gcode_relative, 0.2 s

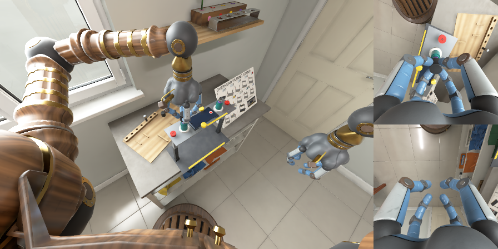R 426 -410 249, 0 0 -100, 100 2 0, 38, tips 0 -29 179, 28 0 179, 0 29 178, -28 0 179. L 480 107 381, 0 0 -100, -41 91 0, 25, tips 0 23 176, 23 0 176, 0 -22 176, -22 0 176. Base. Camera 109 14 807, 60 13 -79, 21 -98 0

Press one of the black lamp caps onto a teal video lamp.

T1 G91 G1 X0.0 Y0.0 Z0.0 A0.0 B0.0 C0.0 S38.1
T2 G91 G1 X-0.1 Y-0.3 Z-4.5 A0.0 B0.0 C0.0 S10.7
